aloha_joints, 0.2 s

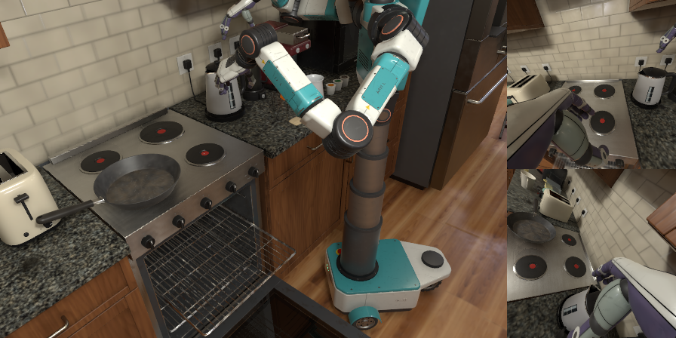R joints 73 53 -45 123 63 -103 55, 477 -202 1280, 0 0 -100, 100 0 0, 93, tips 15 -10 122, 21 103 119, 4 105 123, -13 105 119, -28 101 98. L joints 47 46 -23 115 77 -85 39, 483 149 1236, -16 -46 -87, -95 30 2, 58, tips 15 -11 122, 21 -82 123, 4 -85 123, -12 -85 120, -28 -88 105. Torso joints 553. Camera 439 1237 1678, 1 -82 -57, -100 3 -7
[0.828, 0.812, -0.393, 2.010, 1.348, -1.486, 0.685, 0.62, 0.015, -0.011, 0.122, 0.021, -0.082, 0.123, 0.004, -0.085, 0.123, -0.012, -0.085, 0.120, -0.028, -0.088, 0.105, 1.281, 0.918, -0.792, 2.144, 1.103, -1.800, 0.954, 1.00, 0.015, -0.010, 0.122, 0.021, 0.103, 0.119, 0.004, 0.105, 0.123, -0.013, 0.105, 0.119, -0.028, 0.101, 0.098, 0.553]

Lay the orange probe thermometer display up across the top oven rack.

[0.708, 0.769, -0.357, 2.026, 1.415, -1.381, 0.645, 0.51, 0.015, -0.024, 0.120, 0.021, -0.078, 0.123, 0.004, -0.081, 0.122, -0.012, -0.083, 0.120, -0.028, -0.085, 0.106, 1.286, 0.915, -0.791, 2.145, 1.105, -1.805, 0.956, 1.00, 0.015, -0.010, 0.122, 0.021, 0.103, 0.119, 0.004, 0.105, 0.123, -0.013, 0.105, 0.119, -0.028, 0.101, 0.098, 0.553]
